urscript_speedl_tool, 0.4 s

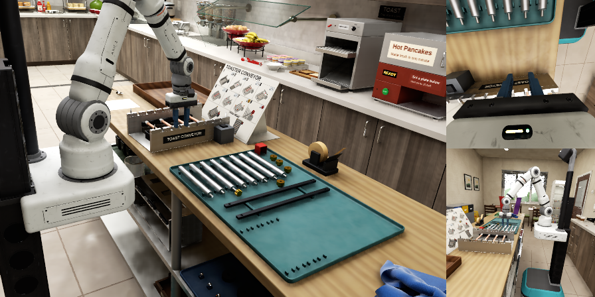R -133 502 1393, 0 100 0, -84 0 -54, 32. Base. Camera 635, 2 39 92, 100 -6 0

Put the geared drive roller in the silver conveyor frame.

speedl(in_tool([0.227, -0.030, 0.076, 0.00, 0.00, 0.00]), a=5)
rq_move(180)
set_base([0.000, 0.000, 0.000])
